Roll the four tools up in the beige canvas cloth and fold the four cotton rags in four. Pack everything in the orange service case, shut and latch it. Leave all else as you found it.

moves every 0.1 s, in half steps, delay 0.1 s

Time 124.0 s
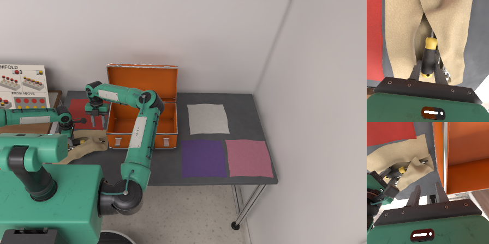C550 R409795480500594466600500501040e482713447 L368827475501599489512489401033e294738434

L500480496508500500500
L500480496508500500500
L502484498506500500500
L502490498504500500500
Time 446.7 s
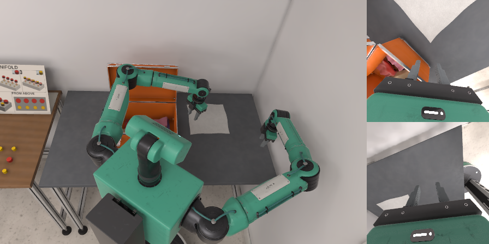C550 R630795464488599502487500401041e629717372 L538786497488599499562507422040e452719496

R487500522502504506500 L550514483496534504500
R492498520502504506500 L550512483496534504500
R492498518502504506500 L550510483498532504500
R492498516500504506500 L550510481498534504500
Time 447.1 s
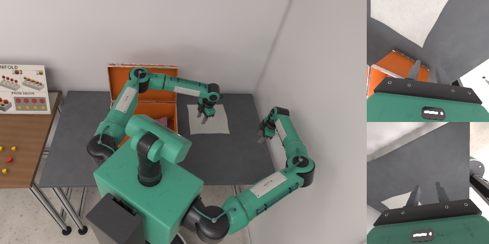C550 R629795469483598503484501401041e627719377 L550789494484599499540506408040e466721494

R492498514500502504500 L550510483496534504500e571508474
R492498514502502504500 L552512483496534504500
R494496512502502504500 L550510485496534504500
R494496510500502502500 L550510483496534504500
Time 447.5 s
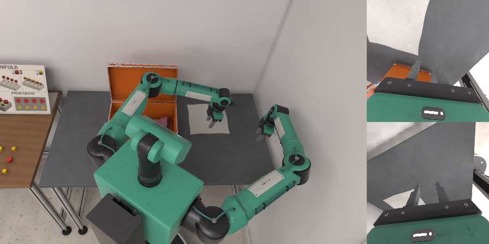C550 R627796473479598504482500402041e625722380 L562792490480598501514504401040e480723488

R494498508500502502500 L550512483498534504500
R494498506500502502500 L544512485498530504500
R496498504 L536508487498524502500
R496498502 L522504493498516500500
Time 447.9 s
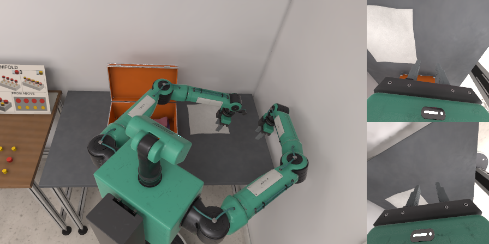C550 R627795475477597505480500402041e624723382 L573795487476597504489501401040e493727481

L512502496498510500500
L504500498500506500500
R496498500
hold
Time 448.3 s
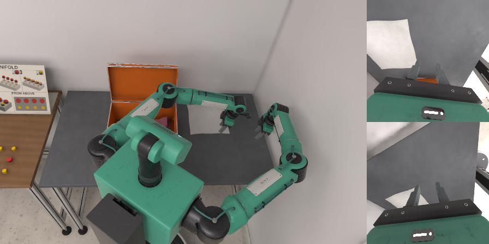C550 R626795476477597505480500402041e624723382 L577795486476597505480500402040e498728478

hold
hold
L496498498
B503502504
B511507516
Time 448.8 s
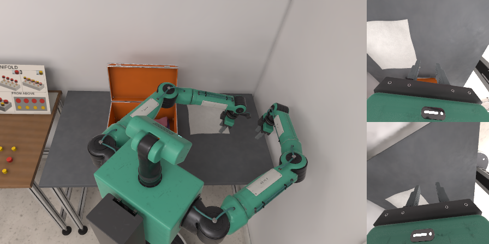C550 R626795476477597505480500402041e624723382 L577795486476597505480500402040e497728478

R496498502 B522515530
B532521542
R492504512498500500500 B536524547
B535524548
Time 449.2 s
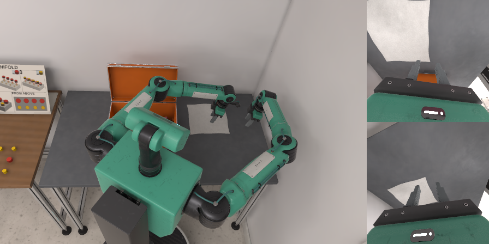C550 R613795503476597502490500400041e620723405 L563796508476597503490500401040e487728490

R498494492 B529520540
B519513527
B507505511
hold
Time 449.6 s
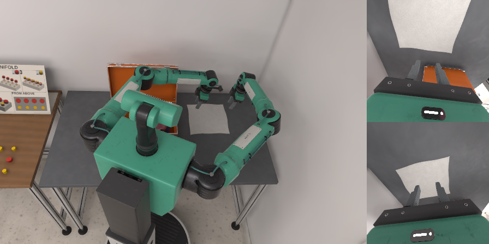C550 R594796531476597499501499400041e613723436 L544796531476597499500499400040e469728505

hold
hold
hold
hold
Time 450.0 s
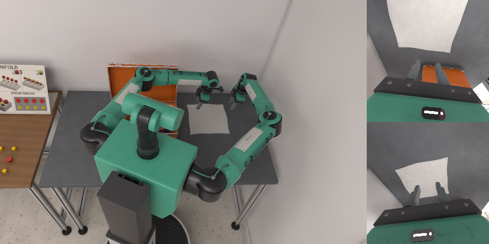C550 R596795529476597500501500400041e612723437 L546795528476597500500500400040e469728505

hold
hold
hold
hold
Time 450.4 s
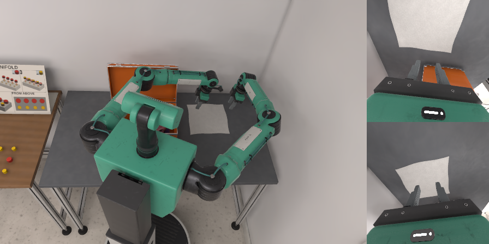C550 R595795529476597500501500400041e612723437 L545795529476597500500500400040e469728505

R496506500 L496506500
R496518502 L496518502
R496534504500498500500 L494532502500498500500
R494550508500498502500 L494548502500498502500
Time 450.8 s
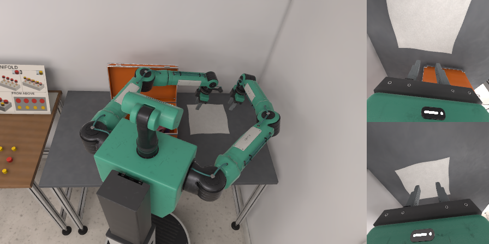C550 R595798530476597500501500400041e612724438 L545798529476597500500500400040e469729505

R494564510500498502500 L494564506500498502500
R494576512500498502500 L492574506500496502500
R494580512500498502500 L492576506500496502500e522548487
R494578510502496502500 L492574506502498502500e524544485
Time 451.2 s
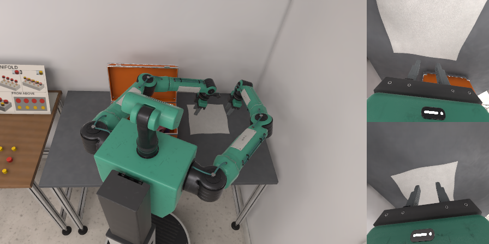C550 R595814532474597499503499400041e607734442 L544813531474597499503499400040e471738504

R494566508 L492564506502498502500e520540482
R496556506 L494554502
R496542502500500500500 L494538502
R496528500 L494526500
